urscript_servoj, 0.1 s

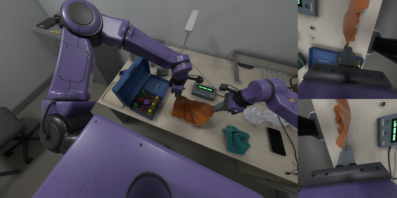R joints 107 65 70 117 77 88 -68, 446 -215 203, -1 21 -98, 100 3 -1, 2. L joints 121 20 57 107 102 61 -35, 439 -3 204, 0 -21 -98, -100 -3 0, 2. Torso joints 751. Base. Head 25 62. Camera 109 27 697, 43 20 -88, 42 -91 0
servoj([1.8654, 1.1292, 1.2160, 2.0426, 1.3447, 1.5281, -1.1952]) # right
rq_move(249) # right
servoj([2.1064, 0.3519, 0.9961, 1.8608, 1.7841, 1.0664, -0.6080]) # left
rq_move(250) # left
set_torso([0.751])
set_base([0.000, 0.000, 0.0000])
set_head([0.4347, 1.0822])

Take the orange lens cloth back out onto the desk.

servoj([1.7927, 1.0442, 1.2253, 1.9085, 1.3549, 1.4738, -1.2283]) # right
rq_move(240) # right
servoj([2.0379, 0.3124, 0.9672, 1.7365, 1.7959, 1.0516, -0.6893]) # left
rq_move(254) # left
set_torso([0.750])
